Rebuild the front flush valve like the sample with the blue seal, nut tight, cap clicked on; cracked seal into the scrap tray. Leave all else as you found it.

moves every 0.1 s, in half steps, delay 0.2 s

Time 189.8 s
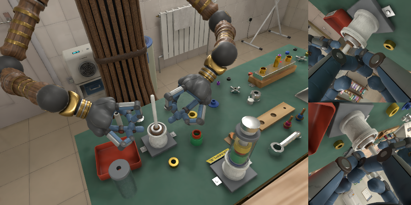C542 R478623355580560505560420503015t500500679i485500638m500534632r466500633e339588417 L504623364433560457551580533015t500501679i482500648m500466632r466500632e573590496

R509504503i498500503 L491504497e495502491
Ri499500504 L496500499e497502492
Ri500500504 Le497500494
Ri501500505
Rt500501499i501500505
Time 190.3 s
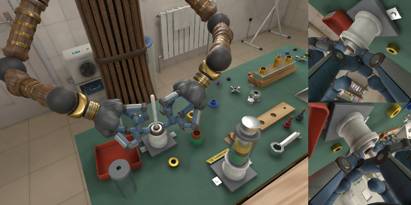C542 R482626356580560504560420503015t500499679i482500643m500534632r465500633e342589416 L500626362433560456551580533015t500501679i482500648m500466632r466500632e572591494

R500500502 L499500504
hold
hold
hold
L498498502
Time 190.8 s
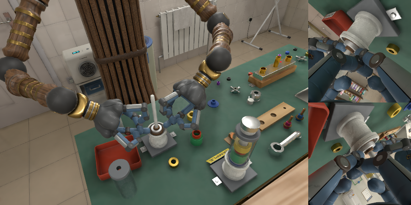C542 R482626356580560504560420503015t500499679i482501648m500534632r466500632e342589416 L500626362433560456551580533015t500501679i482500648m500466632r466500632e572591494

hold
hold
R503498504 L494498501
R509498505 L490498499
R511498506 L490500498
R509498505 L490500498
R505498505 L492498499
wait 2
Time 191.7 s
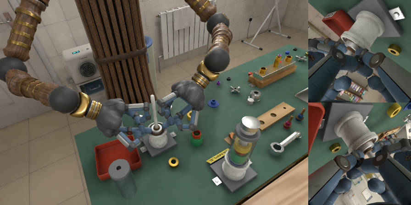C542 R483625356580560504560420503016t500499679i482501648m500534632r466500632e343589416 L499626361433561456551580533016t500501679i482500648m500466632r466500632e571591493

hold
R505490505 L492490501
R505478505 L492478501
R505460505 L494460501498500502500e510484488
R505444507 L494442501e516476485
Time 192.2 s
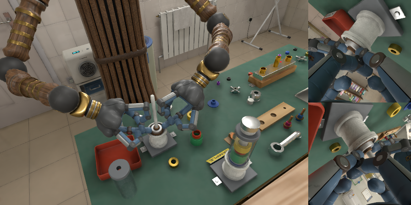C542 R483625356580561504560420503016t500498679i482501648m500534632r466500632e343589416 L499625361434561456551580533017t500503680i482500648m500466632r466500632e571591493

R505426507 L494426503e519470481
R503416506 L492416503
R503412506e498460470 L494410501
R503412506e499458468 L494410501
R505412505e502458469 L494410501
